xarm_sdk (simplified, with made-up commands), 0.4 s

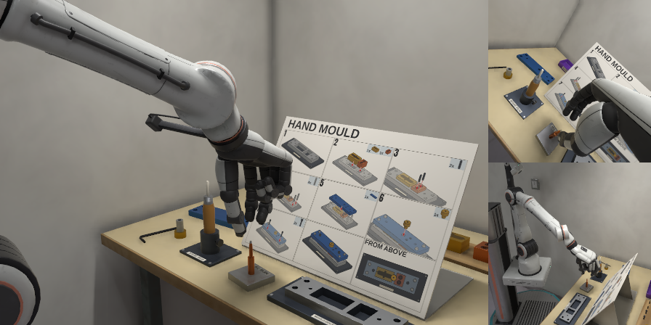R 479 -178 122, 6 -1 -100, 99 -14 6, 36, tips 21 38 176, 34 95 178, 9 95 178, -14 57 94, -30 56 85. Base. Camera -320 -501 466, 89 37 -26, 37 -93 -2
arm.set_servo_cartesian([479.4, -177.6, 122.5, 176.3, 0.2, 82.2])
arm.set_gripper_position(223)
arm.move_thumb(21.0, 38.2, 176.5)
arm.move_index(33.6, 95.2, 178.1)
arm.move_middle(9.2, 95.4, 177.5)
arm.move_ring(-14.0, 57.3, 94.0)
arm.move_little(-30.1, 55.9, 84.7)
base.move(0.0, 0.0, 0.0)

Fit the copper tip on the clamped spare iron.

arm.set_servo_cartesian([478.6, -178.6, 115.4, 176.4, 0.1, 82.1])
arm.move_thumb(21.1, 38.0, 176.5)
arm.move_index(33.6, 94.8, 177.4)
arm.move_ring(-13.9, 57.2, 93.7)
arm.move_little(-30.5, 55.9, 84.0)
base.move(-0.2, -0.1, 0.0)
